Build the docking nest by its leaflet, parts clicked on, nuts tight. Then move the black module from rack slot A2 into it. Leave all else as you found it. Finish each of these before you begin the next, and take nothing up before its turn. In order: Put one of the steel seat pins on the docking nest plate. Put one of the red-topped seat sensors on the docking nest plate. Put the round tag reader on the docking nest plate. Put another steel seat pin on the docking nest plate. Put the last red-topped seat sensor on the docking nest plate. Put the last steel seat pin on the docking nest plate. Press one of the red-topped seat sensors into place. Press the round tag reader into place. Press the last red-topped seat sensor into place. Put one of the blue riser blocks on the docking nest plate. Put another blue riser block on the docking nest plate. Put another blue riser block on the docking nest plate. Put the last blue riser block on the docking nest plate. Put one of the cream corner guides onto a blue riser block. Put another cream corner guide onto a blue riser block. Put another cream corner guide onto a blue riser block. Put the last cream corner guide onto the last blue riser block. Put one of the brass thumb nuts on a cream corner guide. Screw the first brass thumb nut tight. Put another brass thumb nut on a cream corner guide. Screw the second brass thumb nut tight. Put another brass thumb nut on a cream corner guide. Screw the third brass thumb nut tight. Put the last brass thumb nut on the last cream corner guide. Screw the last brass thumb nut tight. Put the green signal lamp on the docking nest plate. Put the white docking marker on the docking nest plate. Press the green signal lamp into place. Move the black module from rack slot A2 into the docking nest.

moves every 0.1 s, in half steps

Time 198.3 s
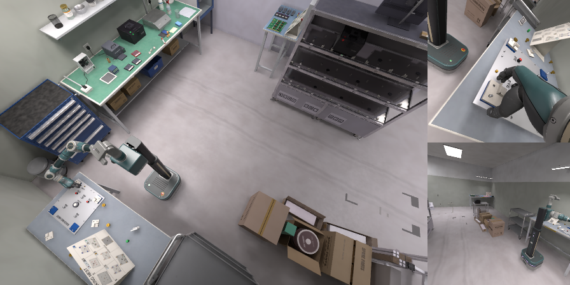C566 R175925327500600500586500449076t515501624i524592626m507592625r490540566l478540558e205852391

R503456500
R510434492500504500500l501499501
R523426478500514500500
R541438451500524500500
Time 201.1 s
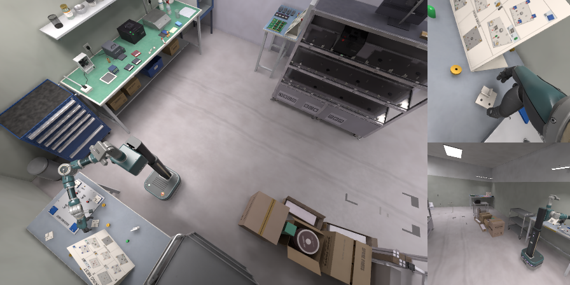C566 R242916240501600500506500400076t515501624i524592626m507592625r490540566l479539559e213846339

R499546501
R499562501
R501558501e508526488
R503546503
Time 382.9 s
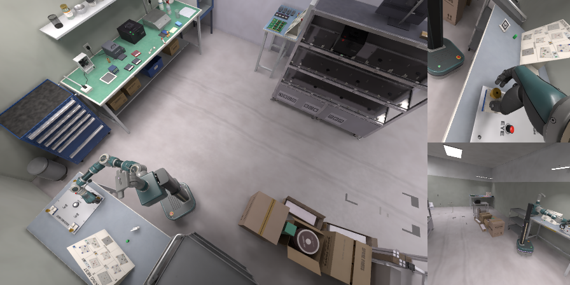C566 R240919294500600500571500429045t515517625i523576626m506577626r490541566l478539559e277860364

hold
Rt500504500i500497500m500497500
Rt500506500i500495500m500494500
Ri500495500
Rt500505500i500494500m500494500
Rt500505500i500494500m500494500
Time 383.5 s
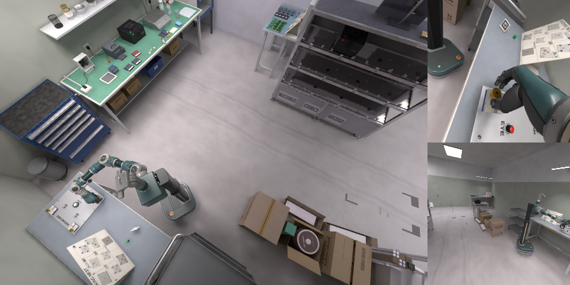C566 R240919294500600500571500429034t515522625i523571626m506571626r490541566l478539559e277860364

Rt500505500i500494500m500494500
Rt500505500i500494500m500494500
Rt500506500i500494500m500494500
Rt500501500i500494500m500494500
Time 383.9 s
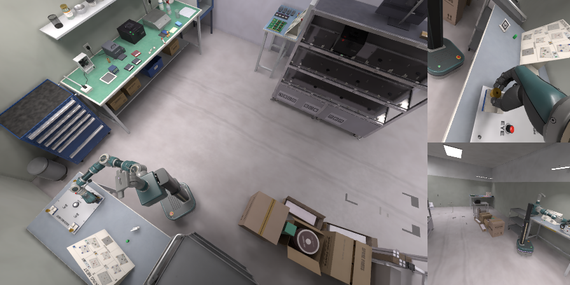C566 R240919294500600500571500429022t515527625i524564626m506564626r490541566l478539559e277860364

Rt501508498i500496499m500496498
R503498500t502523492i498490496m500490495r500500498l501500499
Rt504536485i497485494m500485492r500500497l501500497
Rt504538482i497482492m499483491
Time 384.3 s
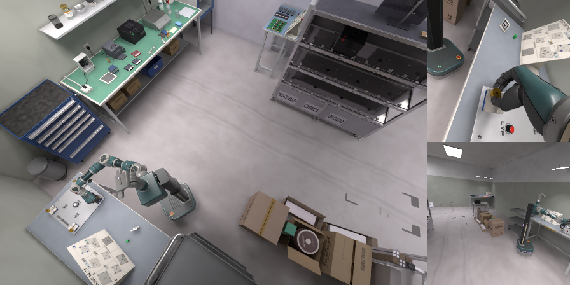C566 R240919294500600500571500429018t516529624i523562625m506562626r490541564l479539558e277860364

Rt504538482i497481492m499481490r500500497l501500497
Rt503537483r500500497
Rl500501498
Rr500500497l500500498
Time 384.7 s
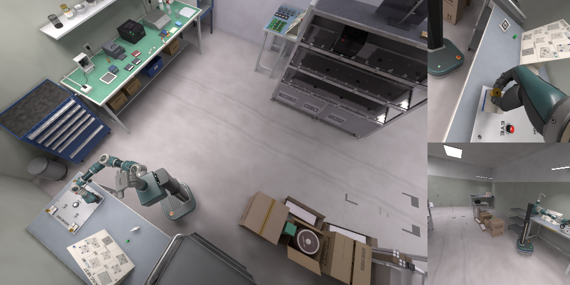C566 R240919294500600500571500429017t516530624i524561625m508562625r490540561l479539555e277860364

hold
Rr500501497l500501498
hold
R503494497
Ri497482493r499501498l500501499
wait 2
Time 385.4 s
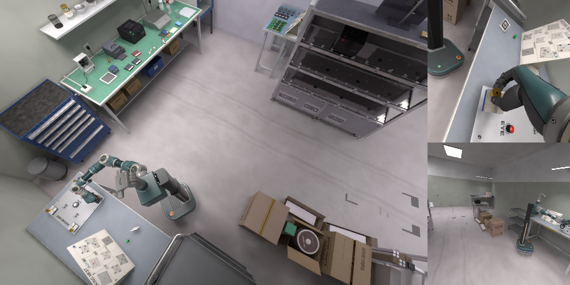C566 R240919294500600500571500429017t516530624i524561625m508562625r490542556l478541551e277860364

R503494497500524500500
R503496497500550500500e515490546
R501496499499572501500
R501494499499582501500
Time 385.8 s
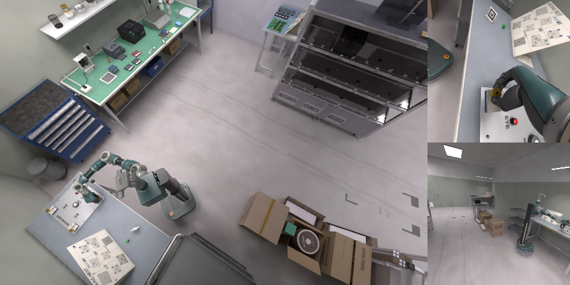C566 R240919293500600500548500412017t515529624i524561625m508562625r490542556l478541551e279859371

R501494499500588500500
R501494499500588500500
R501494499499586501500
R501494499499582501500
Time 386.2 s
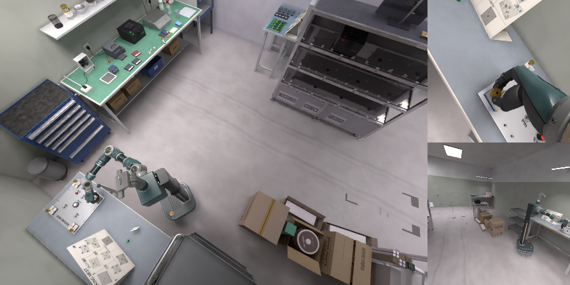C566 R240919293500600501489501401017t514530624i524560625m508563625r490542556l478541551e285856383

R501494499499570501500e511482521
R500494497500556500500t508537483m497480490r500501500
R499494499500536500500
hold
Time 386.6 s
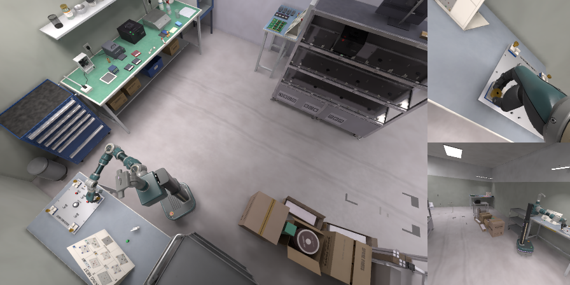C566 R240919293500600500452500412017t512530624i524559625m508563625r490542556l478541551e286854386

hold
Rt509538482i497484493
hold
R500494500500506500500
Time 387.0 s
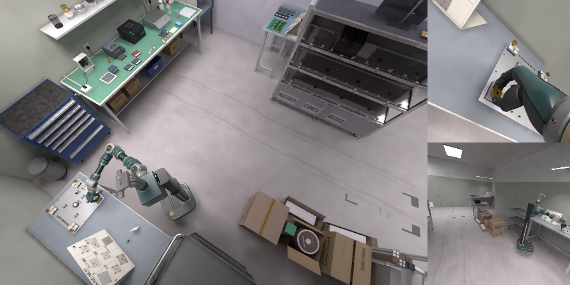C566 R240919293500600500451500413017t513530624i524560625m507563625r490543556l478541551e286854386

R500494500500520500500
R500494500501534501500
R500494500501546501500t510538482m498479489
R500494500501552501500
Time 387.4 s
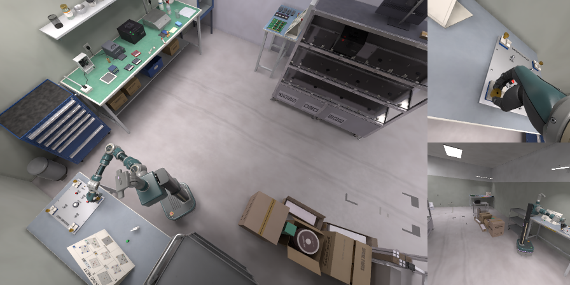C566 R240919293500600500434500425017t513530624i524560625m509563625r490543556l478541551e286854386

R500494500500546500500
R501494501500532500500t511538482i497485494m493477488
R501494501500516500500
hold
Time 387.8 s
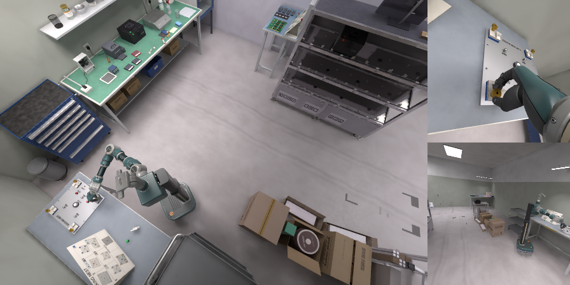C566 R239919293500600500419500442016t512530624i525559625m510563626r490543556l478541551e286856385

Rt513538482
hold
R501494501500502500500
R503494500500514500500e494492492
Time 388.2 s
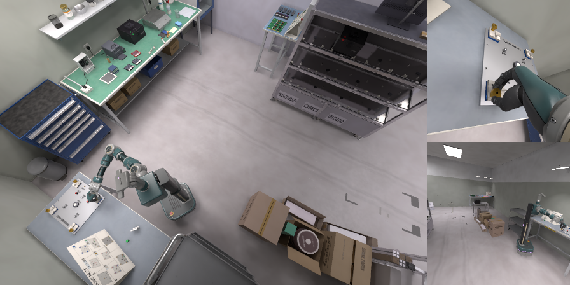C566 R239919293500600500418500442017t515530624i525559625m510563626r490543556l478541551e286856385

R503494500501528501500
R503494500501542501500
R501494501500552500500t512538482m495476487
R501494501500548500500
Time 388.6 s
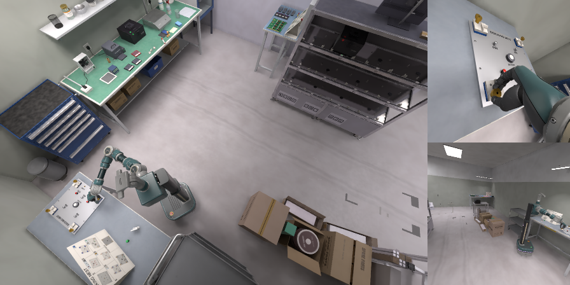C566 R239919293500600500405500468016t516530624i525559625m506563626r490543556l478541551e284856382

R501494501501540501500
R501496501501524501500m501482491
R500496500500512500500i496484493m502485492
hold
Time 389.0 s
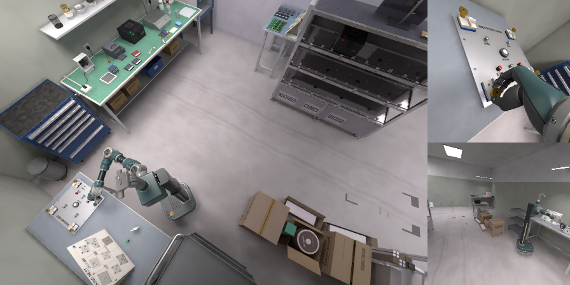C566 R239919294500600500402500482015t517530624i526560625m504561625r490543556l478541551e282858379

R501496499
hold
R501496499500508500500t508537482m502484492
R500496500500528500500
R501496499500546500500
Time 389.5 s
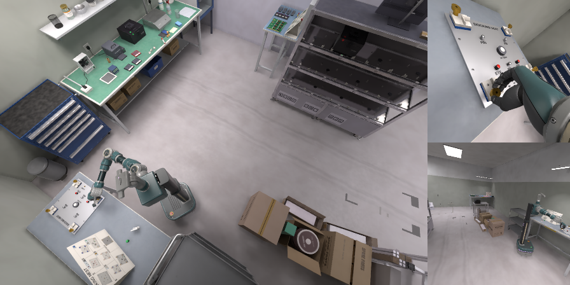C566 R239919294500600500401500489016t516530624i526560625m506562625r490543556l478541551e282859377

R501496499500550500500m499481490
R501496499501542499500
R501496501501524499500
R500496503501510501500t515537482m503482491
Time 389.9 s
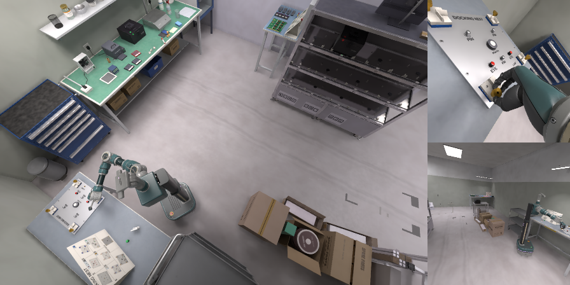C566 R240919293500600500401500516014t511531624i526559625m502562625r490543556l478541551e279861371

hold
hold
R501496501501524499500t515537482i494484493m500480490
R501496501501546499500e485502460
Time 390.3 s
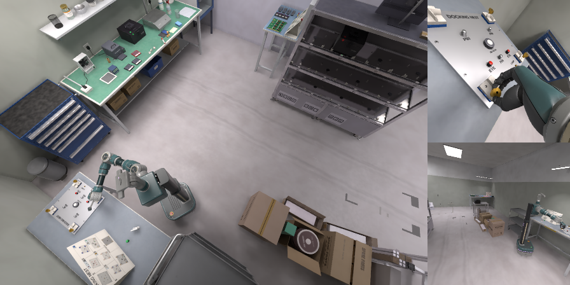C566 R239919293500600500403500525016t512531624i526560625m507563625r490543556l478541551e279862369

R501496501500554500500t516537482i494483493m498478489
R501496499500546500500
R501496499500528500500
Rt519538481i496481492
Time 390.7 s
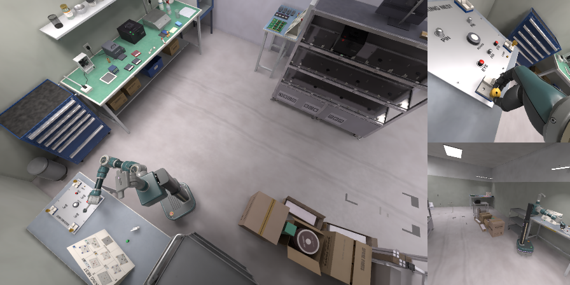C566 R239919294499600500413499549016t510530624i525560625m508562625r490543556l478541551e277863363

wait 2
Rt512521494i497490497m498489496
Rt499500500i499500500m500499500
Rt500499500i500501500m500501500
R504498498501502499500t501499500i500502500m501502500
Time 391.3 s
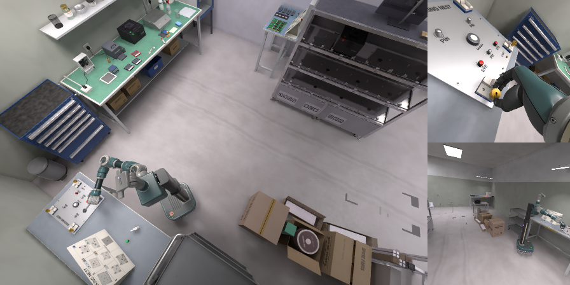C566 R239919294499600500413499549020t508528624i525561625m508563626r490543556l478541551e277863362

Rt502499500i500502500
Rt502498500i500503500m500502500
Rt504493499i500509499m499508499r500499502l500499501
Rt504489499i500513499m499513499r500498506l501498505
